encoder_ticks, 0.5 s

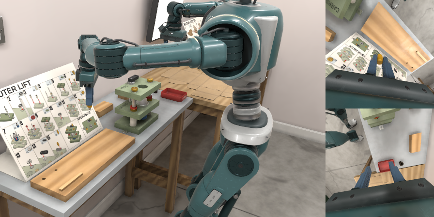R joints 91 81 -90 128 -90 90 -34, 337 -327 239, 0 0 -100, 99 -17 0, 50. L joints 84 33 -94 87 -95 82 -107, 508 146 169, 1 0 -100, -30 95 -1, 16. Torso joints 455. Base. Camera -30 1163 687, 23 -88 -43, -96 -28 7
3080,2975,1019,3507,1027,3070,1665,50,3005,2421,980,3043,968,2985,826,16,455,0,0,2048

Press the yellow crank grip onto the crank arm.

3051,3131,1020,3515,1011,3051,1517,50,3037,2233,1009,3002,987,3036,1047,0,455,0,0,2048
